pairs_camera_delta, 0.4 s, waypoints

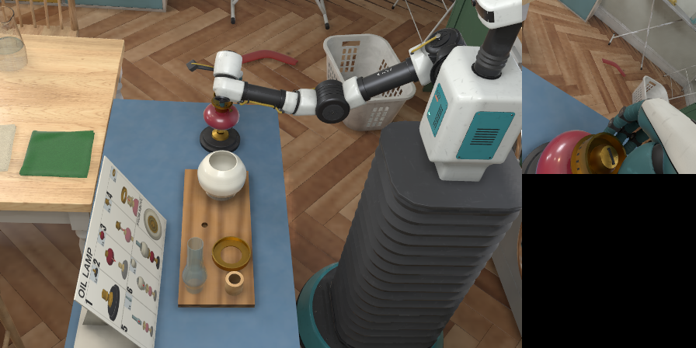R -119 -243 1815, -9 68 72, 4 -72 69, 50, tips 14 14 124, 21 80 125, 3 79 125, -12 75 122, -28 77 109. Base. Camera 2121, 9 -68 -73

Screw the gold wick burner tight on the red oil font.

position x=+1 y=-2 z=+0 rotation rx=-1.2 ry=+11.9 rz=+13.0 grip=-1 thumb thumb_x=+0 thumb_y=-1 thumb_z=+0 index index_x=+0 index_y=+1 index_z=+0 middle middle_x=+0 middle_y=+1 middle_z=+0 ring ring_x=+0 ring_y=+1 ring_z=+0 little little_x=+0 little_y=+1 little_z=+0 | base forward=+0 left=+0 turn_left=+0.0
